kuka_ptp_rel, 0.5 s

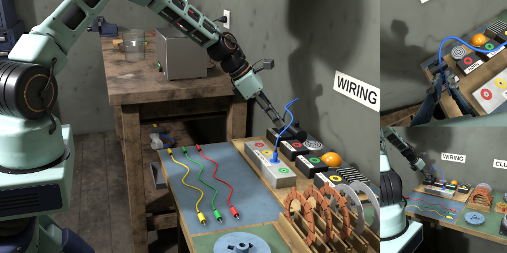R joints -51 52 -36 88 -6 21 59, 686 203 79, 58 -21 -79, -34 -94 0, 11. Torso joints 341. Base. Camera 190 -764 516, 21 90 -39, 97 -23 -1

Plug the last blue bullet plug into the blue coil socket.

PTP_REL {A1 0.07, A2 1.65, A3 0.13, A4 0.12, A5 0.27, A6 -1.43, A7 0.66}
GRIP(0.0)
